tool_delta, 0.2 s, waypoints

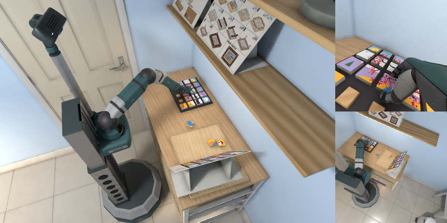R 82 1198 1227, -12 92 38, 95 0 32, 32, tips 15 15 124, 15 79 126, 7 44 67. Base. Camera 1227, -4 76 65, 100 6 0

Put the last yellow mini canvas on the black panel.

R495499496500500500504t500498500i500502500m500500500 B500500500
